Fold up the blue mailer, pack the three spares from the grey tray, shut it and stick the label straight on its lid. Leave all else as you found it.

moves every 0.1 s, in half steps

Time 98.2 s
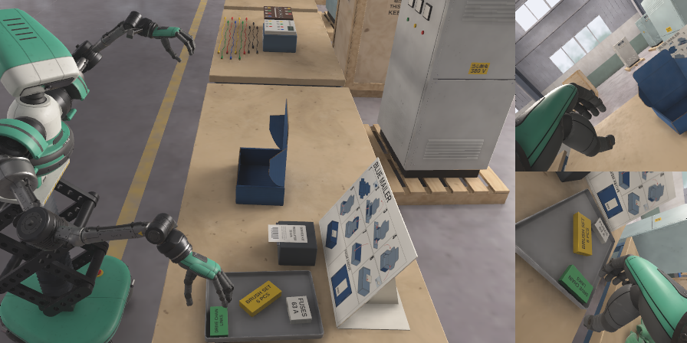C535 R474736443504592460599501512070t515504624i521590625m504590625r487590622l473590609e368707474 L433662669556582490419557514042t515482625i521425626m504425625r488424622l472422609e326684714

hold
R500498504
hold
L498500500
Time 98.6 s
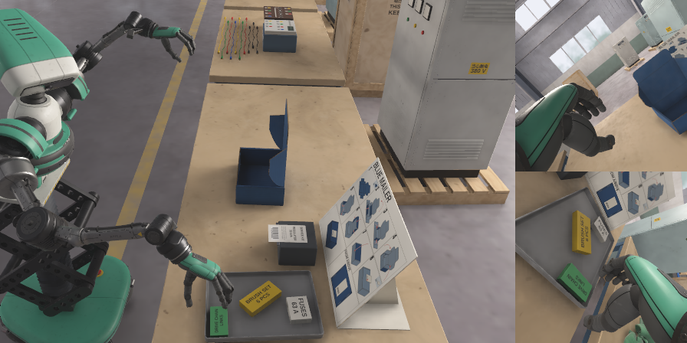C535 R474736443504591460599501512070t515504624i521590625m504590625r487590622l473590609e367707473 L433662670556582490419557514042t515482625i521425626m504425625r488424622l472422609e326684714

R500500500
hold
hold
hold
R498498500
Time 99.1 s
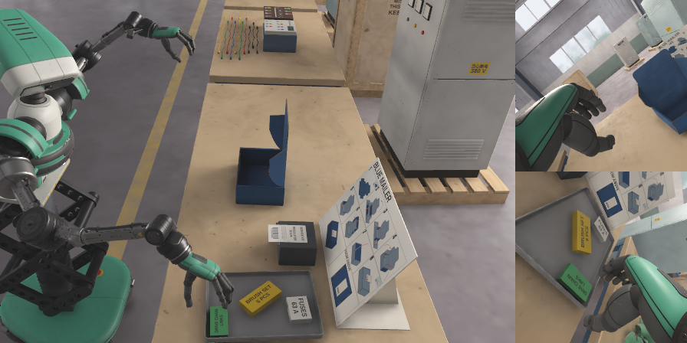C535 R474736443504591460599501512070t515504624i521590625m504590625r487590622l473590609e367707473 L433662670556582490419557514042t515482625i521425626m504425625r488424622l472422609e326683714

R496494500
hold
R498498502
hold
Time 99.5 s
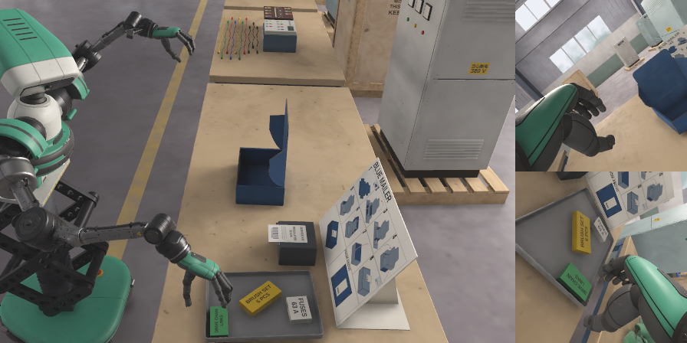C535 R474735443504591460599501512070t515504624i521590625m504590625r487590622l473590609e367707473 L433662670556582490419557514042t515482625i521425626m504425625r488424622l472422609e326683714

hold
hold
B502501500
B507502500
B513503500
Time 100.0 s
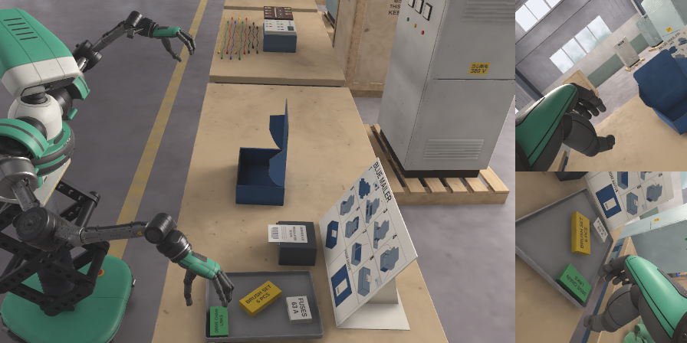C535 R475735444505591460599500512070t515504624i521590625m504590625r487590622l473590609e368707473 L434662670557582490419557514042t515482625i521425626m504425625r488424622l472422609e327683715

B519505500
B524506499
B529508499
B533509499
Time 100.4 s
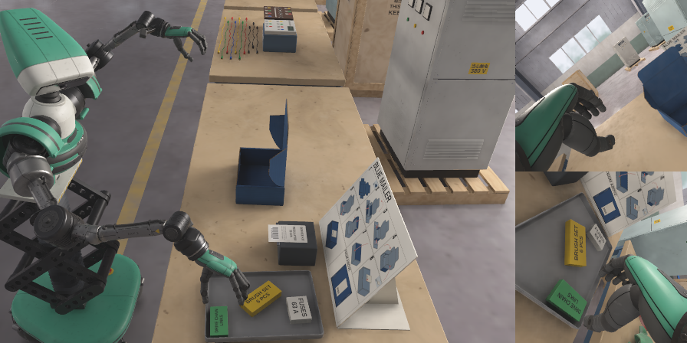C535 R486735446504591460599500512070t515504624i521590625m504590625r487590622l473590609e377707476 L446662673556582490419557514042t515482625i521425626m504425625r488424622l472422609e337683717

B537510500
B539510499
B541510499
B541510499
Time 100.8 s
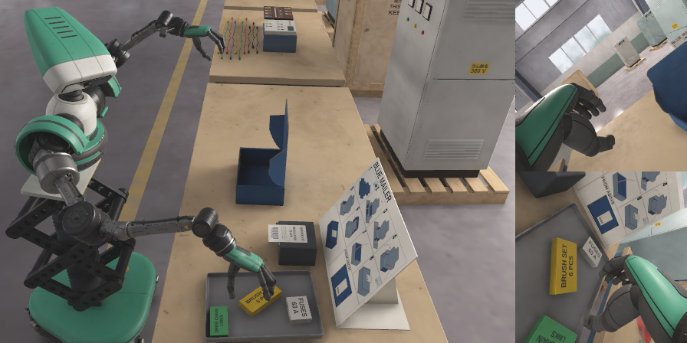C535 R500735450504591460599501512070t515504624i521590625m504590625r487590622l473590609e394707480 L461662677556582490419557514042t515482625i521425626m504425625r488424622l472422609e353683721

B540510500
R498498500 B539510499
B537510499
B533509499
